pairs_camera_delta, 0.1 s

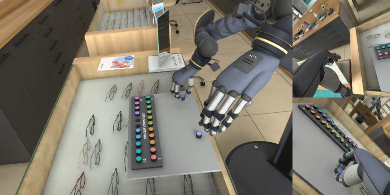R 154 -8 940, 7 79 60, -97 19 -14, 16, tips 15 30 124, 24 61 125, 6 60 125, -10 40 65, -22 39 59. L 169 31 462, 9 79 61, 88 -34 32, 96, tips 15 12 123, 21 -106 124, 4 -106 125, -13 -107 122, -28 -104 102. Base. Camera 1435, -9 -79 -61

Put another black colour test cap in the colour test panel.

R: position x=-30 y=+8 z=-19 rotation rx=+0.0 ry=-0.4 rz=-0.4 grip=-16 thumb thumb_x=+1 thumb_y=+5 thumb_z=-1 index index_x=+0 index_y=-1 index_z=-1 middle middle_x=+0 middle_y=-2 middle_z=+0 ring ring_x=+0 ring_y=+0 ring_z=-3 little little_x=+1 little_y=+0 little_z=-3 | L: position x=+0 y=+0 z=+0 | base forward=+0 left=+0 turn_left=+0.0
